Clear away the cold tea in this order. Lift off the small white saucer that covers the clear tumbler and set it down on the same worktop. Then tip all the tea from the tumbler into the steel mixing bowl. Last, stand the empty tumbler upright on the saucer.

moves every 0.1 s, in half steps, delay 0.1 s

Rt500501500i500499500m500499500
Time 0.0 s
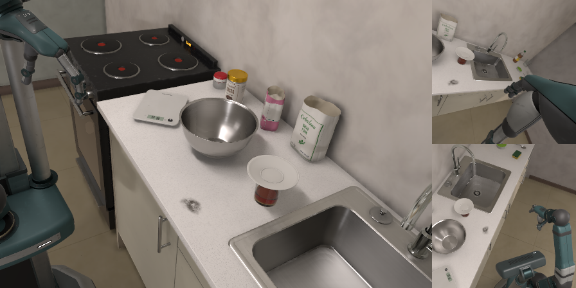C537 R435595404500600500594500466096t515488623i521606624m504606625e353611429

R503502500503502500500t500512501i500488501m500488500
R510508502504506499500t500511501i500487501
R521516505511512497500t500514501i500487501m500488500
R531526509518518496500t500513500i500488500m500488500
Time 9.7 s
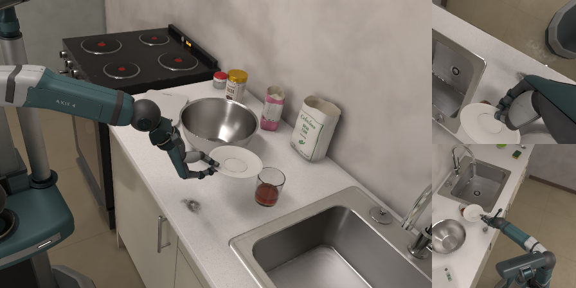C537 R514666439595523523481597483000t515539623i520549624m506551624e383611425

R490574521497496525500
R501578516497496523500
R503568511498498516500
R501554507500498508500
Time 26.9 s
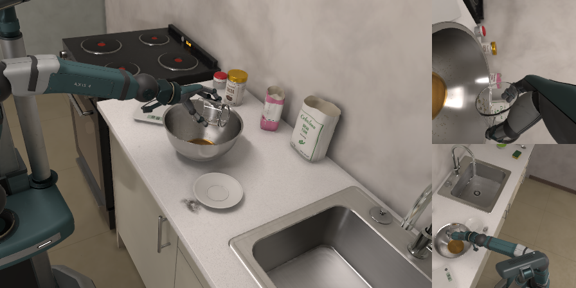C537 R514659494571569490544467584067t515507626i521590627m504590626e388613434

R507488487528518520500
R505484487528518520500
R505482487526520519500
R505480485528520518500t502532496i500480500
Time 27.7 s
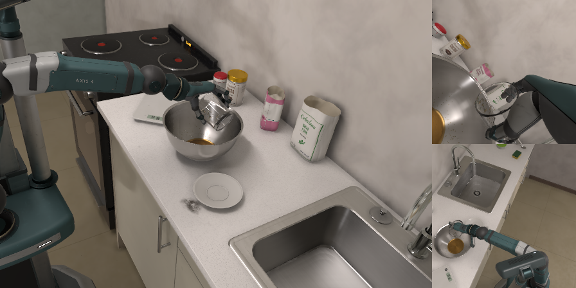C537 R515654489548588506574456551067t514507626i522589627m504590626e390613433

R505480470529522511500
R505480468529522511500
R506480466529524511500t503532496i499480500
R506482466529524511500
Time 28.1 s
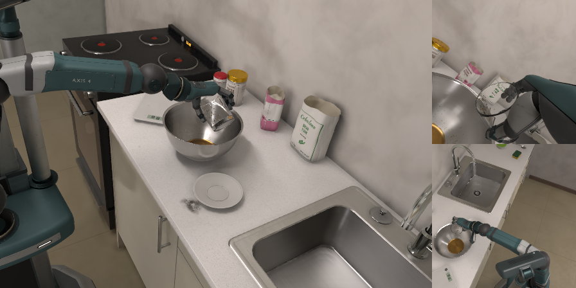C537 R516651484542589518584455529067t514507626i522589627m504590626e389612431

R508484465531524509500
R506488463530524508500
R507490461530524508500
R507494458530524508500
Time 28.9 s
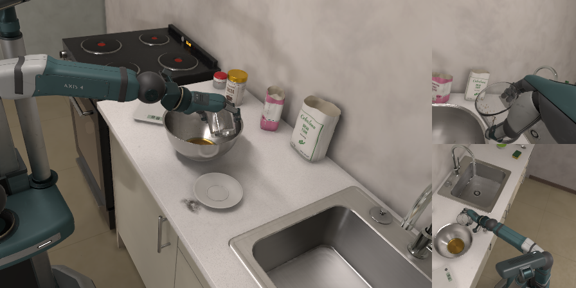C537 R519648469541580544591466477067t516507626i521589627m504590626e386611428

R511538442528526506500
R511552445528526506500
R510560449531524506500
R508570459531524506500
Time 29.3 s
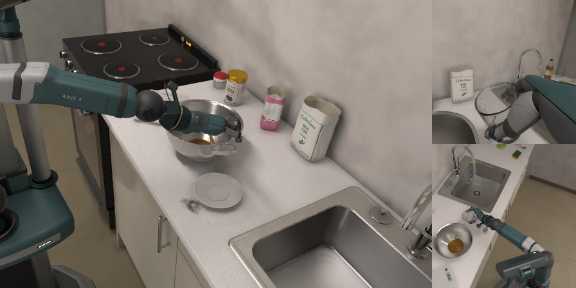C537 R522657458546571553586478455067t516507626i521590627m504590626e387612427

R505576468531522506500
R503578477530520505500
R502572484527518505500
R500556489520512503500
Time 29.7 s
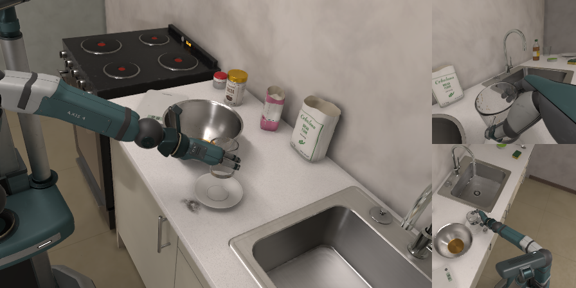C537 R523672453552560560579493439067t516507626i521590627m504590626e392613427

R499534493513508502500
R499516496507504502500
hold
hold
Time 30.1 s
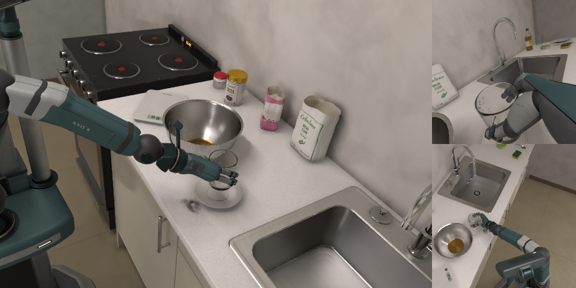C537 R524679452554556563576500435067t516507626i521590627m504590626e393613427

hold
R499508499500500503500
R496520498
R496530498500500503500
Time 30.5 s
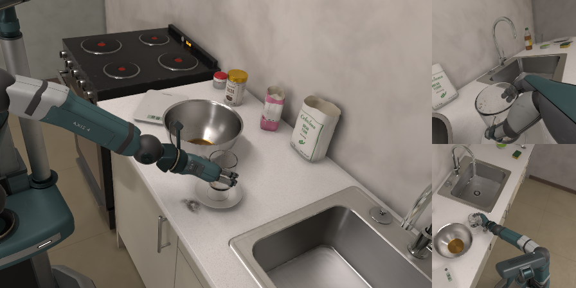C537 R524680452554557563576501435067t516507626i521590627m504590626e394614427

R497534500
R499530499
R499524499
R499514499
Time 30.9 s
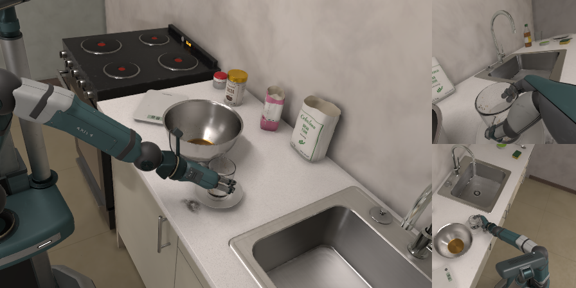C537 R523687452553557563576501435067t516507626i521590627m504590626e397614427

R500508500
R500504500
hold
hold
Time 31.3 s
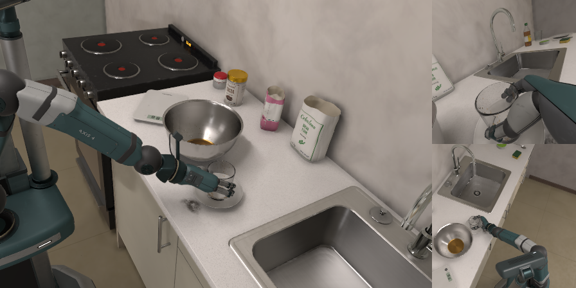C537 R523688452553557563576501435067t516507626i521590627m504590626e398615427

hold
Rt501516500i499490501m500497500
Rt499500500i500499500m500499500
Rt500498500i500502500m500502500
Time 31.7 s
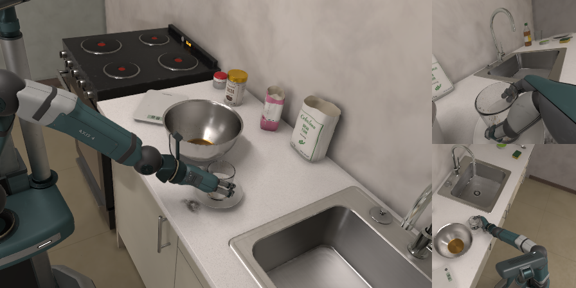C537 R523688452553557563576501435068t516506626i521590627m504590626e397615427

Rt500497500i500503500m500505500
Rt500490500i500509500m500515500
Rt500486498i501513497m500513499
Ri501513497m500508499
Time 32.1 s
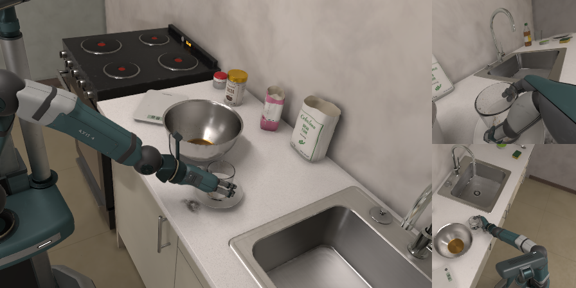C537 R523688452553557563576501435084t515499626i521596626m504599626e397615427

Rt500494499i500506499
Ri500500501
hold
R497494497
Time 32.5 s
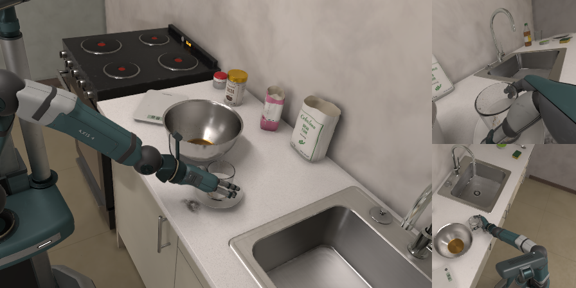C537 R523688452553557563576501435096t515490624i521605625m504604625e397615427

R493484493501502501500
R485462484
R478438474500504500500
R467418468500506500500
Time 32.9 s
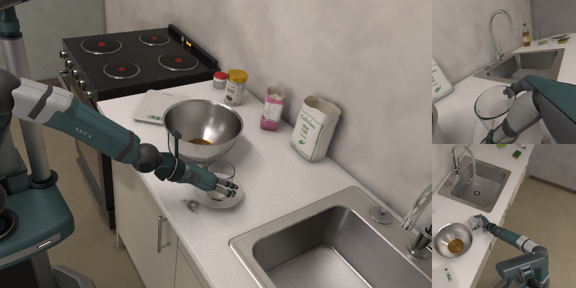C537 R521683450554557562575502434096t515491624i521602625m504604625e391613426

R457408464500506500500
R447410468
R441418476500504500500
R447436485
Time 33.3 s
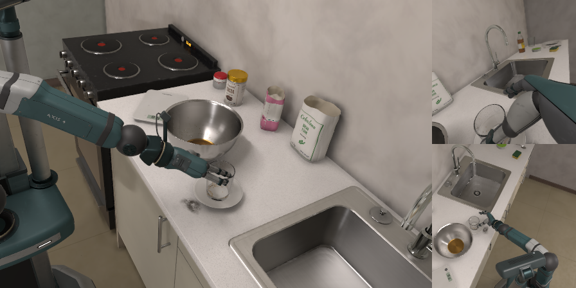C537 R512665443556557560572501431096t515491624i521602625m504604625e374610424

R461458491
R479478495
R492492500
hold
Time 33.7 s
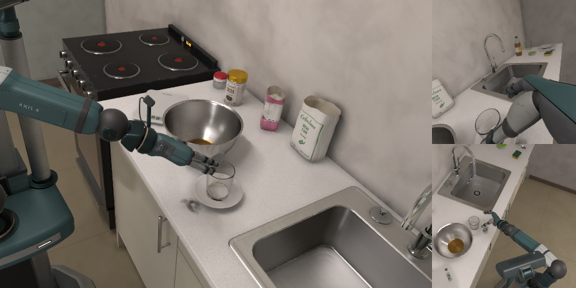C537 R505657441557557559571502430096t515490624i521602625m504604625e367610423

hold
hold
hold
hold
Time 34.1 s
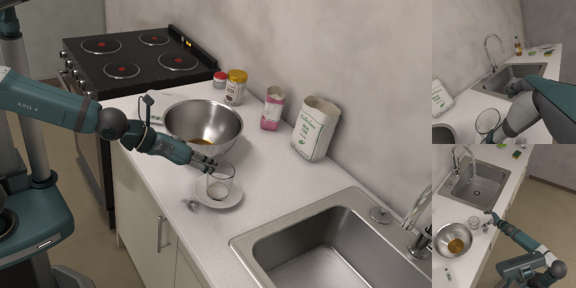C537 R505657441557557560571502430096t515490624i521602625m504604625e367610423

hold
hold
hold
hold
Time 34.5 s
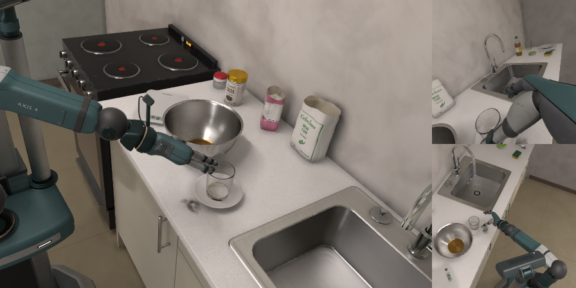C537 R505657441557557560572502430096t515490624i521602625m504604625e367610423

hold
hold
hold
hold
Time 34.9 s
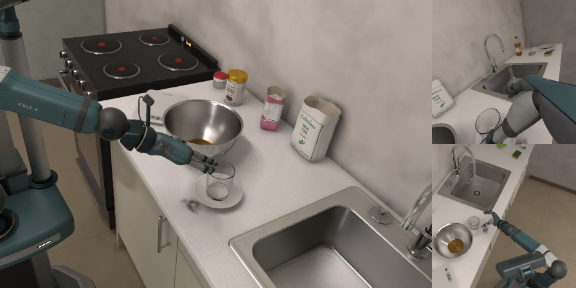C537 R505657441557557560572502430096t515490624i521602625m504604625e367610423

hold
hold
hold
hold
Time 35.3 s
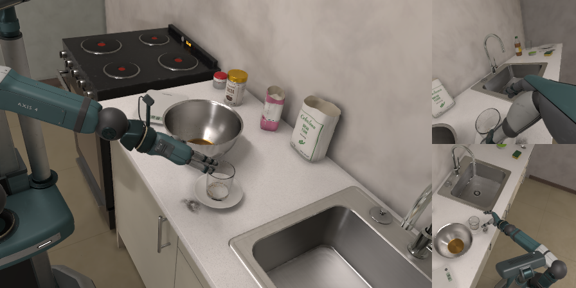C537 R505657441557557560572502430096t515490624i521602625m504604625e367610423

done
